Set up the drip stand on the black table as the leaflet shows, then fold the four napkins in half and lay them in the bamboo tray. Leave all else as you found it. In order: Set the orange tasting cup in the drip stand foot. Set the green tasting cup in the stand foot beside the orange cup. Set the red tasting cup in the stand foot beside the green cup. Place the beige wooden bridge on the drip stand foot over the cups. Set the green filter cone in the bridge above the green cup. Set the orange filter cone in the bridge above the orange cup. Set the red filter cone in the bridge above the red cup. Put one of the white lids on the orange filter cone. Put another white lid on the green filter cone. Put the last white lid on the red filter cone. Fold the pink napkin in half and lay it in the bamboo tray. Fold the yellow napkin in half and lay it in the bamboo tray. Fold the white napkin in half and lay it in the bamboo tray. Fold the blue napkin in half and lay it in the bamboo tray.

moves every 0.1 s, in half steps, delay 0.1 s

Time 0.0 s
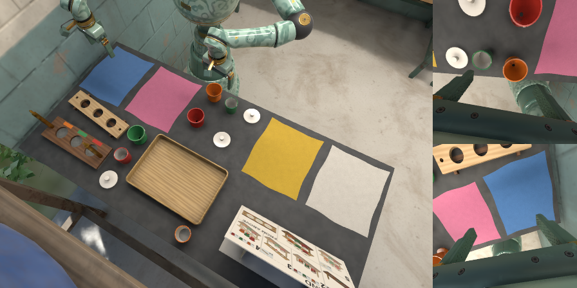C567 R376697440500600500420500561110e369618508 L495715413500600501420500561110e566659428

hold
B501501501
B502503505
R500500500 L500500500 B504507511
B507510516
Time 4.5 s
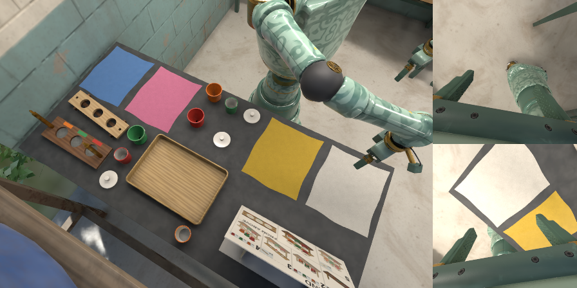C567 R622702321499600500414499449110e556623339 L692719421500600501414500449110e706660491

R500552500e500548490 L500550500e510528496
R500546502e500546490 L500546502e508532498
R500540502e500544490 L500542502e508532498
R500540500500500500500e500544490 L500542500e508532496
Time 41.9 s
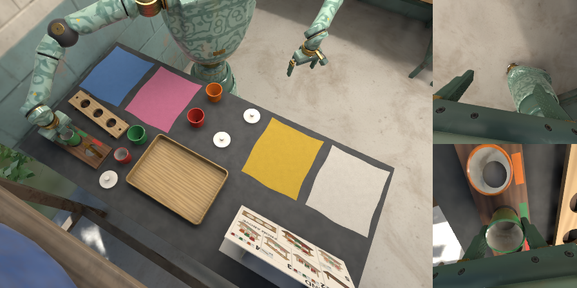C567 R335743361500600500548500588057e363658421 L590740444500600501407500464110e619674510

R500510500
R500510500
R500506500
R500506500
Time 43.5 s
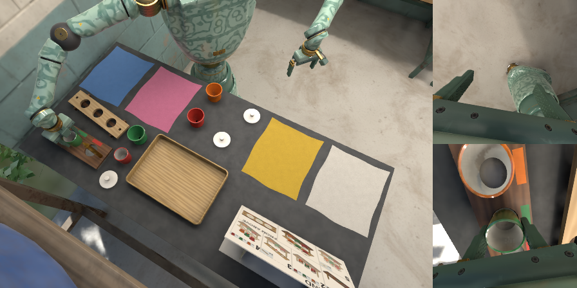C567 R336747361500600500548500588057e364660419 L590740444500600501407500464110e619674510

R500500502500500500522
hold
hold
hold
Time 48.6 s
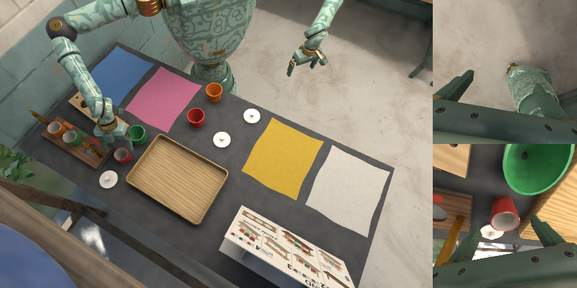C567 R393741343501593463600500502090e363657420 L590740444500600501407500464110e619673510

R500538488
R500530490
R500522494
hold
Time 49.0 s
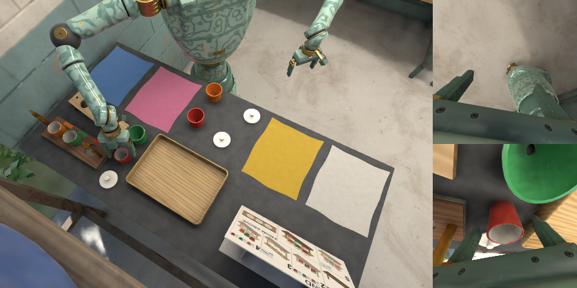C567 R393749340501593463600500502090e366659416 L590740444500600501407500464110e619673510

R500502500
hold
hold
R500498500500498500497
R500498500500498500497
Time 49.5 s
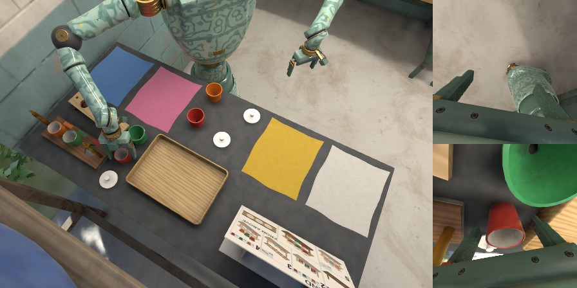C567 R393750340501593463600500502090e366659415 L590740444500600501407500464110e619673510

hold
hold
R500500500500500500497
R500500500500500500497
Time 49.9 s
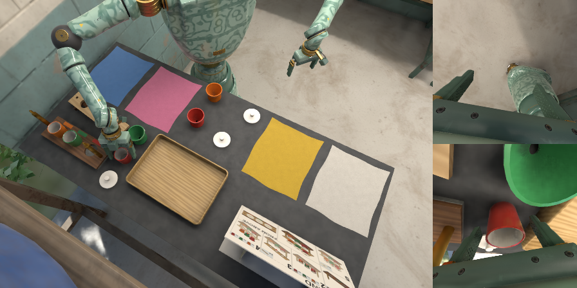C567 R393750340501593463600500503087e366659415 L590740444500600501407500464110e619673510

hold
R500498502500500500497
hold
R500498500498500500497
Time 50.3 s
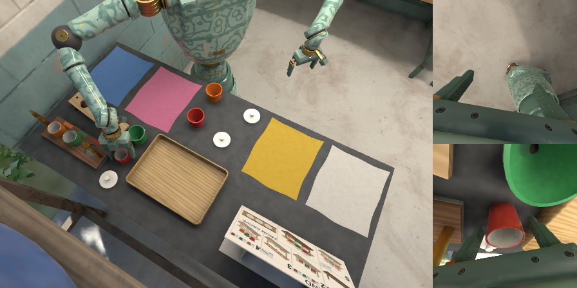C567 R393750340501593463600500503081e366659415 L590740444500600501407500464110e619673510

hold
R500500500500500500497
hold
R500500502500500500497
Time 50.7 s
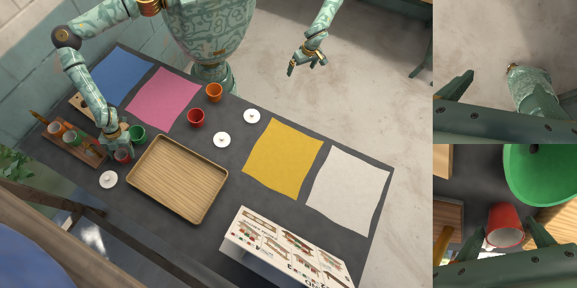C567 R393750340501593462600500503075e366659415 L590740444500600501407500464110e619673510

hold
R498498500500500500497
hold
R500500500500500500497
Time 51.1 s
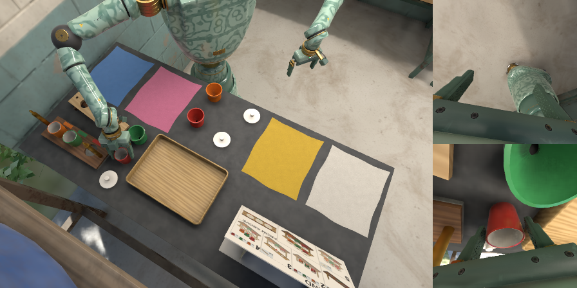C567 R393750340501593462600500503069e366659416 L590740444500600501407500464110e619673510

hold
R500500502500500500497
hold
R500498500500500500497
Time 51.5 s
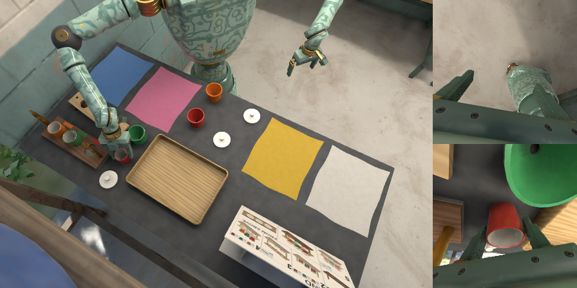C567 R393750340501593462600500503063e366659416 L590740444500600501407500464110e619673510

hold
R500498500500500500497
hold
R500500500500500500497
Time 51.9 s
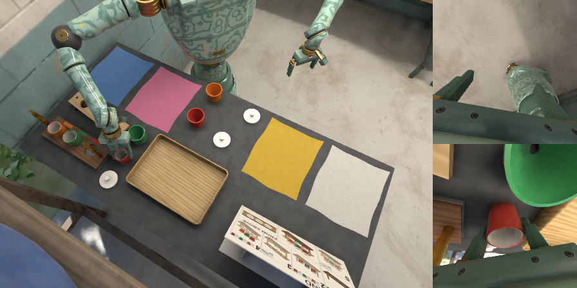C567 R393750340501593462600500503059e366659416 L590740444500600501407500464110e619673510

hold
R500500500500500500497
R500500502500500500497
R500500502500500500497
R500500500500500500497
R500500500500500500497
R500500500500500500497
R500496500500500500497
R500484500500500500497
R500468500
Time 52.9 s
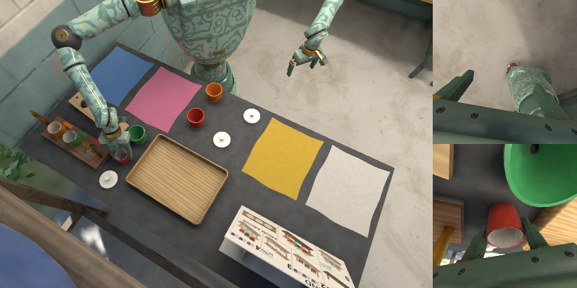C567 R393749340501593462600500503059e366659416 L590740444500600501407500464110e619673510

R500448502500502500497
R500434506500502500497
R497432516500496500497
R493438528502492500497
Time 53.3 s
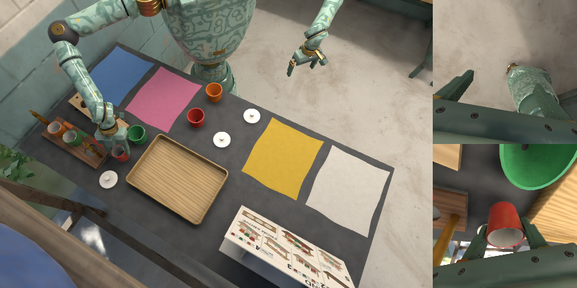C567 R393737341501593462600500503059e362655422 L590740444500600501407500464110e619673510

R488446541502490500497
R482454549500488500497e474492559
R470466549500486500497e475498565
R460474548500484500497
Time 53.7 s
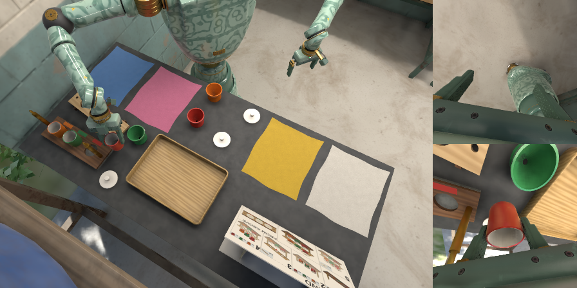C567 R389725352504593463599501512059e357653435 L590740444500600501407500464110e619674510

R452482544500484500500
R446488542500482500500
R444490542500480500500
R444494540500480500500e494498550
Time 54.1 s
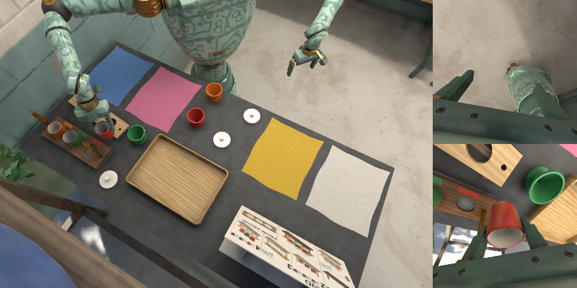C567 R379722360509593463597501524059e354651449 L590740444500600501407500464110e619674510

R439498528500478500500e496504540
R436500511500476500500
R438504490500478500500
R441508476500482502500
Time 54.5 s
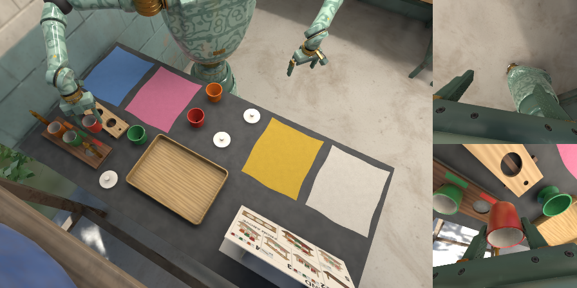C567 R363722364516593466591500542059e353652452 L590740445500600501407500464110e619673510

R453506476500488502500
R467504481500492502500
R482500491
R494498498498498500500
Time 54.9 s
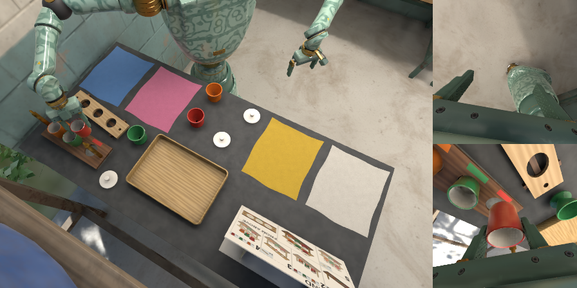C567 R356724360518593467588500548059e354652447 L590740444500600501407500464110e619673510

R500498500
R500498500500500500500
hold
R502500500
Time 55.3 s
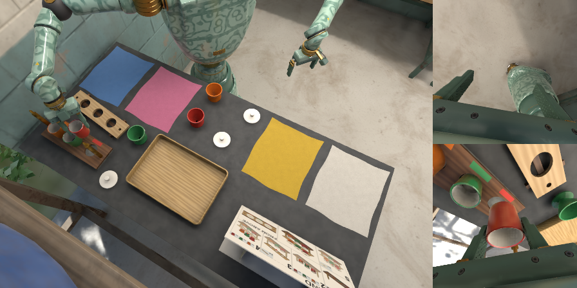C567 R356724360518593467587500549059e354652447 L590740444500600501407500464110e619673510

R502502494
R499506484
R499514474
R501520470
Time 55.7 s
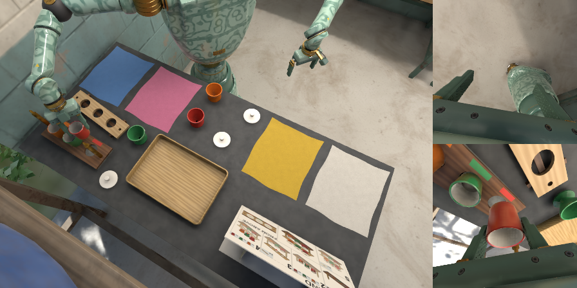C567 R356725357518593467587500549059e355653443 L590740444500600501407500464110e619673510

R501524470
R499528472
R499534478500500500500
R499536486
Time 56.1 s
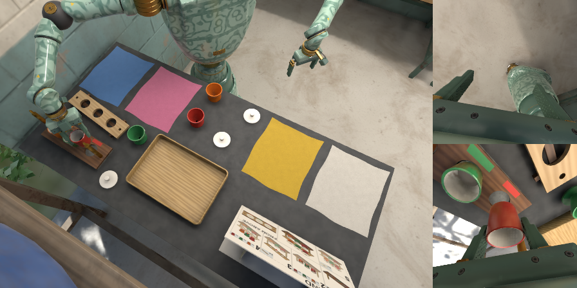C567 R356731351518593467587500549059e357654434 L590740444500600501407500464110e619673510

R500538492
R500536494
R500530496
R500522500
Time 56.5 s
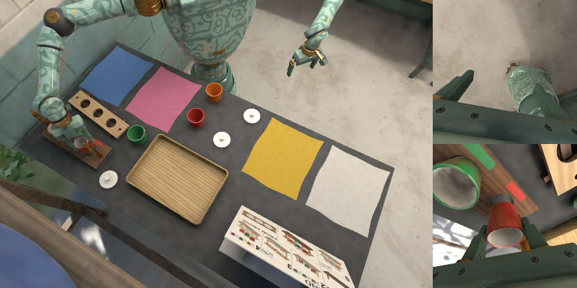C567 R356741348518593468587500549059e359655429 L590740444500600501407500464110e619673510

R498510502
hold
hold
hold
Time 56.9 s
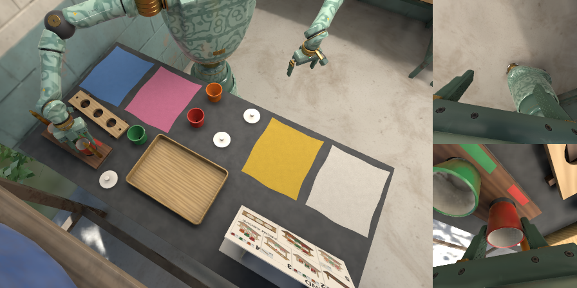C567 R356742349518593467587500549059e359655428 L590740444500600501407500464110e619673510

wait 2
R500502500
R502508500
R502510500
R500510500
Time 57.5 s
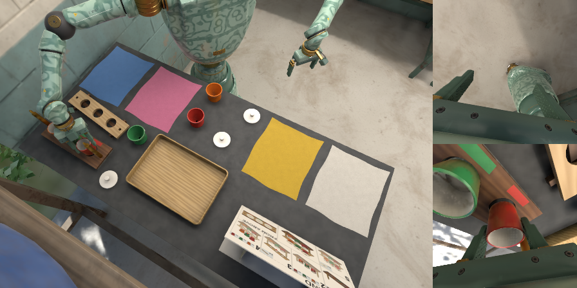C567 R356744348518593467587500549059e359656427 L590740444500600501407500464110e619673510

R498508500
R500506500
R500506502
R500508502
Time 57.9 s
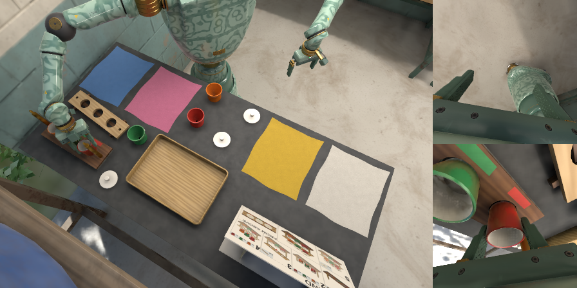C567 R356746348518593467587500549059e360656426 L590740444500600501407500464110e619673510

R500508500
R500506500
R500506500
R500498500
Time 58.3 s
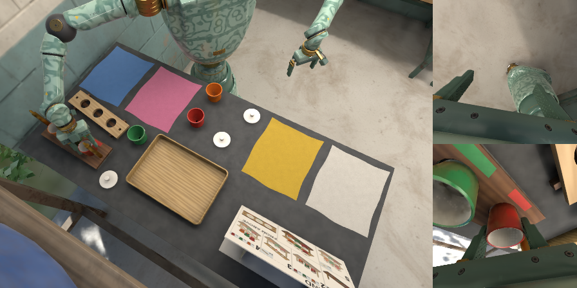C567 R356747348518593467587500549059e360656425 L590740445500600501407500464110e619673510

hold
hold
R500498502
R500498502500500500497
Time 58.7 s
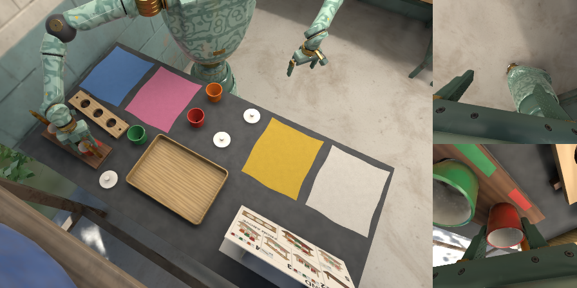C567 R356747348518593467587500549059e360656426 L590740444500600501407500464110e619673510

R500498500500500500497
R500500500500500500521
hold
hold
hold
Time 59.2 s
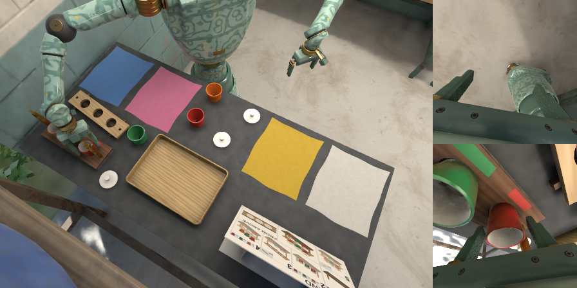C567 R356747348518593468587500549080e360656425 L590740444500600501407500464110e619673510

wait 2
R498490502
R496480506
R496470508
R496462508
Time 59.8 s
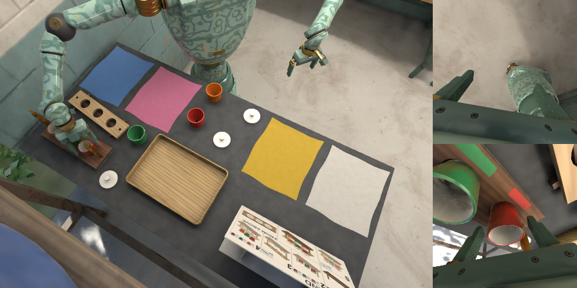C567 R355744349518593468587500549080e359655429 L590740444500600501407500464110e619673510

R494452510
R494448512
R496466508
hold
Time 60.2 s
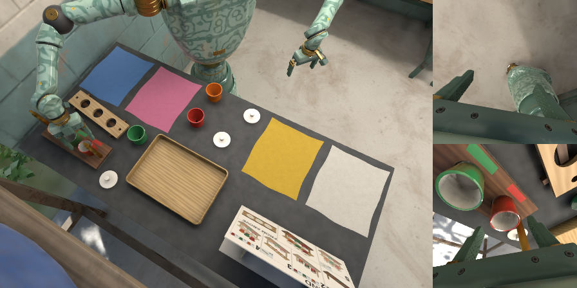C567 R354734351518593467587500549080e357654435 L590740444500600501407500464110e619673510

R500500500
hold
R500498504500498500503
R501490514502496502500
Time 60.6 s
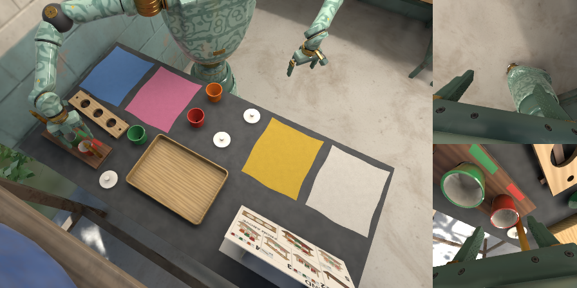C567 R354734351518593468587500549081e357654435 L590740444500600501407500464110e619673510

R499480526506492504506
R500472546510486508500
R498468560514480511508
R499470568516476511500e492488540
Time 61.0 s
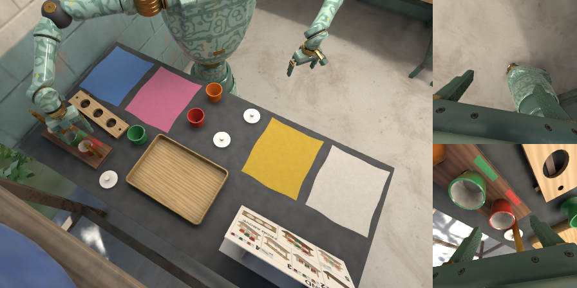C567 R354728361516596476581501558097e355651442 L590740444500600501407500464110e619673510

R499480570516476511505e494488540
R499490572514478511500e494488540
R499500574514480511504
R501512574512482512500
